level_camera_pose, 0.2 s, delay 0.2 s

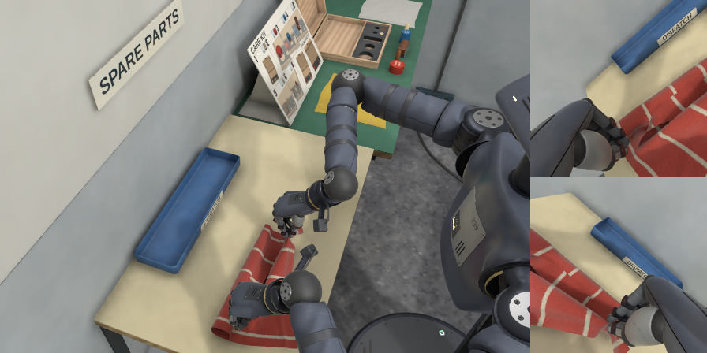R 57 925 683, -1 100 0, -95 -1 30, 0, tips 15 39 125, 21 50 125, 4 48 126, -13 46 122, -28 49 109. L -26 927 470, -1 100 1, 92 1 -40, 0, tips 14 -43 124, 21 -51 126, 4 -50 125, -12 -51 122, -28 -53 109. Base. Camera 1015, 0 73 69, 100 0 0
R514731421499600500405499530000t500500500i500500500m500500500r500500500l500500500 L493732368499600501592501460000t500500500i500500500m500500500r500500500l500500500 B500500500

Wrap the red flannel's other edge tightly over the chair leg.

R516734420499600500405499530000t502519494i499490496m501495497 L495733367499600501592501460025t500520501i500481500m500482501r500485500l500484500
